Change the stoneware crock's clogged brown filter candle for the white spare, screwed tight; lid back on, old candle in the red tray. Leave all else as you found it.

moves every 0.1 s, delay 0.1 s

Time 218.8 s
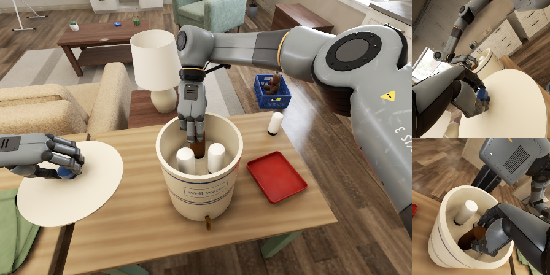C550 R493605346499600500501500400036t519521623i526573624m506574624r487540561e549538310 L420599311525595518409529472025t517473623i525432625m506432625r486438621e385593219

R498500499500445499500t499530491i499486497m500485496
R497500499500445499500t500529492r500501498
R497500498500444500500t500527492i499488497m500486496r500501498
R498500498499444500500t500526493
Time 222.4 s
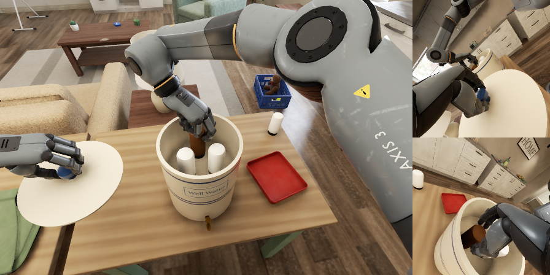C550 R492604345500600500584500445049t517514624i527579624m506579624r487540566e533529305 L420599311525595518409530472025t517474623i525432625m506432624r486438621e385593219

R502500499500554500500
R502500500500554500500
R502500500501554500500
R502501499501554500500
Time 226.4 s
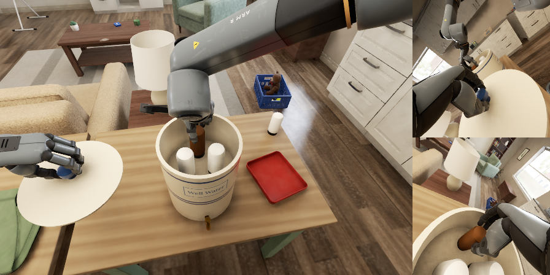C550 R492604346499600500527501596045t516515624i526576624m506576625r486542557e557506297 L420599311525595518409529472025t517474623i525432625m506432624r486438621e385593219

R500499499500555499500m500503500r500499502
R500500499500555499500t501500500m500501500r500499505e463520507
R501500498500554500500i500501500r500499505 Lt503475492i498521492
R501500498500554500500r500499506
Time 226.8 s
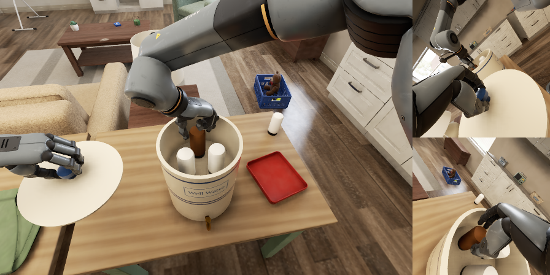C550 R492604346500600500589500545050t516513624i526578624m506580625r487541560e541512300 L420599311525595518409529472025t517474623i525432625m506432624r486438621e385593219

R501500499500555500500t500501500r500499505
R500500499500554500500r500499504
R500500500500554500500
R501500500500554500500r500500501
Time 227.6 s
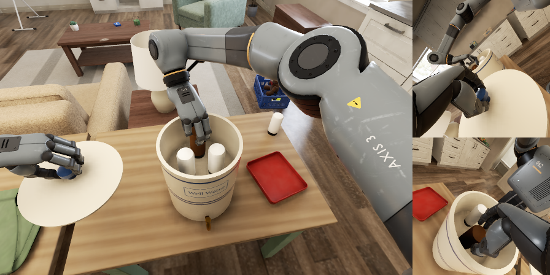C550 R492604345500600500537500407049t517514624i526579624m506580625r487540567e537538308 L420599311525595518409530472025t517474623i525433625m506432624r486438621e385593219

R501500500501554500500
R501501499501554501500t500503500i500497501m500497500
R501501499501550501500t500505500i500495501m500494500
R502500499500542501500t500505500i500495500
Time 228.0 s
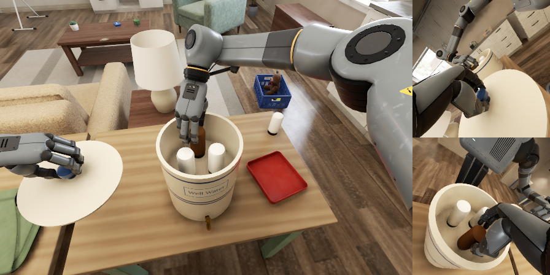C550 R492605345501600500457500410047t517515624i526578625m506578625r487540567e554536310 L420599311525595518409530472025t517474623i525433625m506432624r486438621e385593219

R502500498500525501500t500501500i500498500m500498500
R501501498501505501500t501508499i500496499m500497499r500500499
R501500499501483500500t502519496i499491498m500492497r500500497
R500500500500465500500t503528493i499487497m500487496
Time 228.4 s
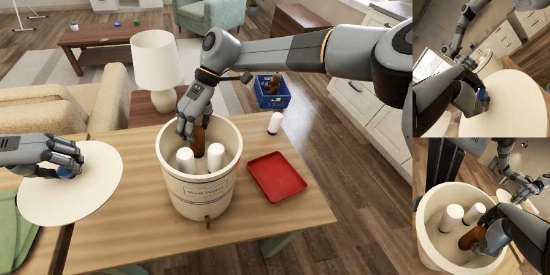C550 R492605345500600500436500423040t516518624i526574625m506575625r487540566e565534308 L420599311525595518409530472025t517474623i525433625m506432624r486438621e385593220

R500500500500453500500t502526493m500488496r500500497e454510504
R500499500501447500500t502525494i499487497m500487496r500500497
R499499500501445500500t501523495r500500497
R499499500500445500500t501521495i499488498m500488497r500500497
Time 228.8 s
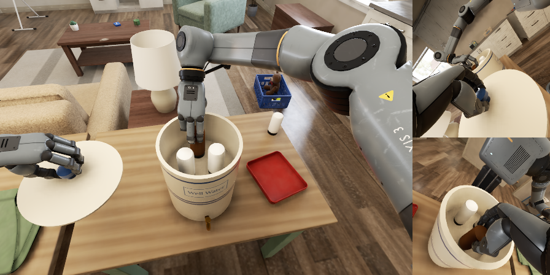C550 R493605346499600500501500400038t517519623i526573624m506574624r487540562e548538310 L420599311525595518409529472025t517474623i525433625m506432624r486438621e385593219

R498499500500445499500t501520496i499490498m500489497r500500497
R498499500500444499500t501518496m500490497
R498499499501444500500t501516497i499491499m500491498r500501498e485473491
R498499499501444500500t500515497r500501498
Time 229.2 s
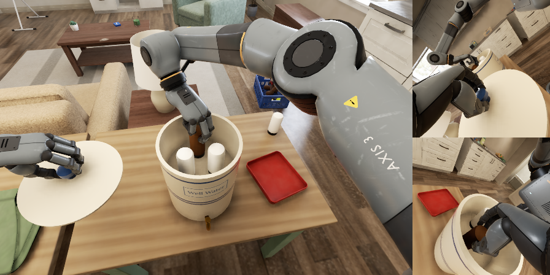C550 R492605346500600500574500433038t517519623i526573625m506574624r487540559e534536307 L420599311525595518409529472025t517474623i525433625m506432624r486438621e385593219

R498499500500444500500
R498499500500445500500t499514497i499491498r500501499
R499499499500444500500e512464489
R499499499500444500500t500513498i499492499m500491498r500502499
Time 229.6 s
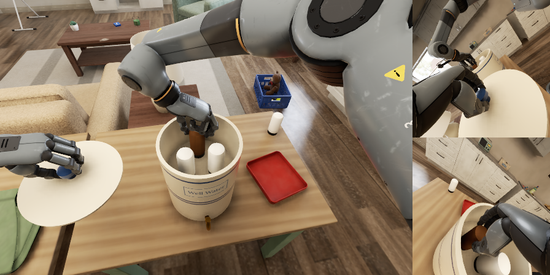C550 R492605346500600500599500510039t516519623i526573625m506575625r487541557e534522303 L420599311525595518409530472025t517474623i525433625m506432624r486438621e385593219

R499499499500444500500m500492498
R499499499500444500500
R499500499500445501500
R499500499500446501500e539485492
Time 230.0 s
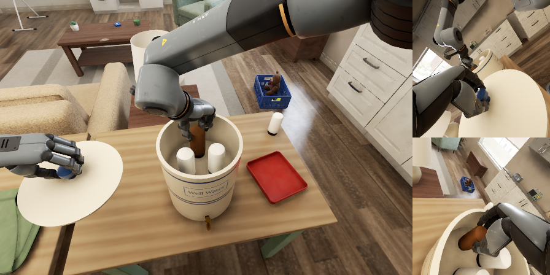C550 R491605346500600500558500581039t515518623i526573625m506574625r486543556e545510299 L420599311525595518409530472025t517474623i525433625m506432624r486438621e385593220

R500500499500451500500t502514498i500494499
R500500499500458500500m500493498
R500500500500475500500t502513498
R501500500t502513498
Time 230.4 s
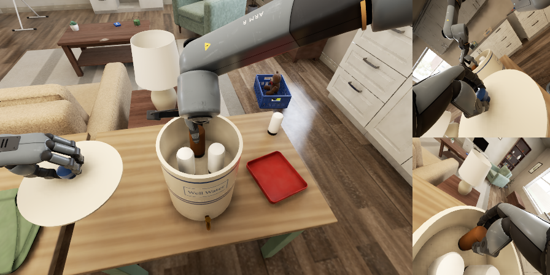C550 R491605346500600500494500600039t516518624i526572625m506574625r486543556e561506297 L420599311525595518409530472025t517474623i525433625m506433624r486438621e385593220

hold
hold
Lt504474492m500513494
Rt501510499i500496499m500495499
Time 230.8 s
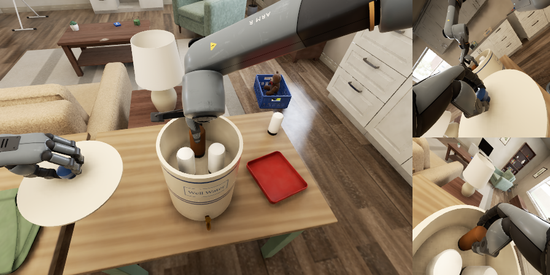C550 R491605346500600500491500600039t516518624i526572625m506574625r486543556e563506296 L420599311525595518409530472025t517474623i525433625m506433624r486438621e385593220

Rt500503500i500499500m500498500
R501499500t500499500i500501500m500501500
R501498500t500499500i500501500
R501498500500503500500t500498500i500502500m500502500
R501498500500517500500t500498500i500502500m500503500
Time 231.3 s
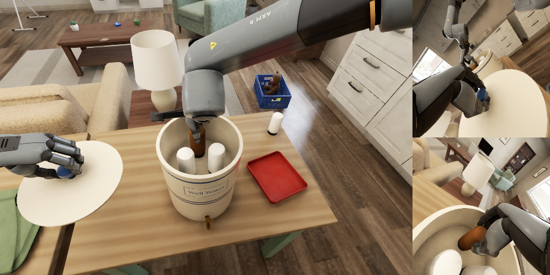C550 R491604345500600500492500600042t516516624i526574625m506574625r486543556e563506296 L420599311525595518409530472025t517474623i525433625m506433624r486438621e385593219

R501499500500534500500t500496500i501506500m500506500r500499502
R499500499500547500500t501497500r500499505e460502504
R499499499500553500500t501500500m500502500r500499505
R500499499500554500500i500501500r500499505
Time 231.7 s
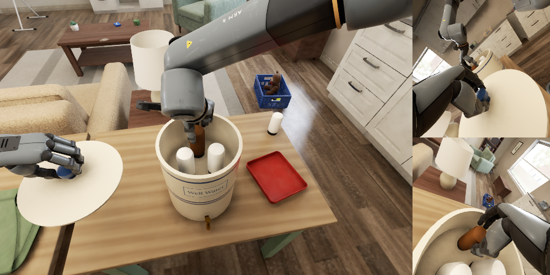C550 R491604346500600500536500593050t516513624i526579625m506580625r487542558e552506297 L420599311525595518409529472025t517474623i525433625m506433624r486438621e385593219

R501500499500554500500r500499505
R501500499500555500500r500499504
R500500499500554500500r500499503
R500500499500553500500r500499502e480529508
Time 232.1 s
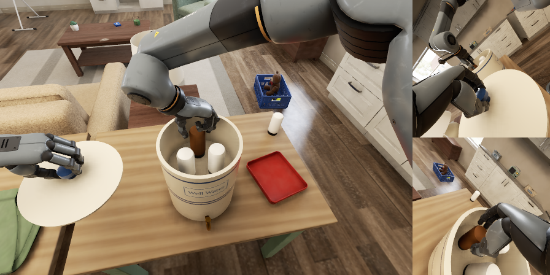C550 R492604346499600500594501535050t517514624i527580625m506580625r487541565e538516301 L420599311525595518409529472025t517474623i525433625m506433624r486438621e385593219

R501500499500554500500
R501500499500554500500
R501500499500553500500
R502500500501554500500
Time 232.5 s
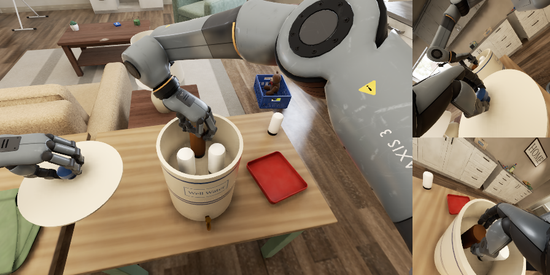C550 R492604345500600500589500455049t517514624i527580625m506580625r487540567e533529305 L420599311525595518409530472025t517474623i525433625m506433624r486438621e385593219

R502500500501555500500
R502500500500555500500
R502500500500554500500e534502506
R502501500501554500500
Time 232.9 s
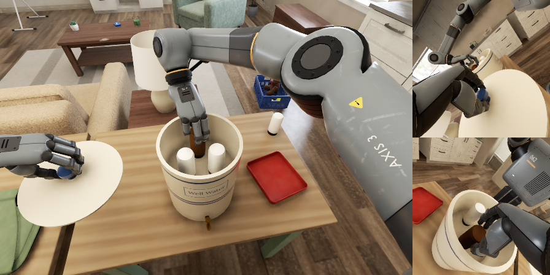C550 R492604345500600500527500404049t517514624i527580625m506580625r487540567e540539309 L420599311525595518409530472025t517474623i525433625m506433624r486438621e385593219

R501501499501554501500t500503500i500497500m500496500
R501500499501550501500t500505500i500495500m500494500
R501500499500542501500i499494500
R502501498500525501500t500501500i499494500m500495500
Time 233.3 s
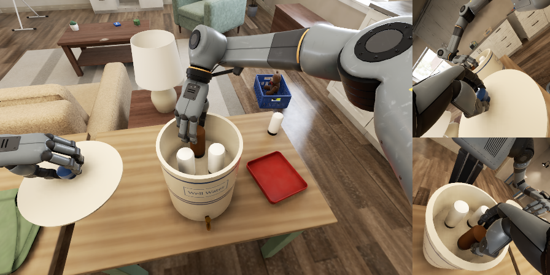C550 R492605346501600500450500414045t517516624i526577625m506576625r487540567e559535309 L420599311525595518409530472025t517474623i525433625m506433624r486438621e385593219

R502501498501505501500t501508499i500496499m500496499r500500499
R501501499501483500500t502520496i499493498m500491497r500500497
R501500500500465500500t503528493i499489497m500488495
R500500500500453500500t502525494i499490498m500489496r500500497
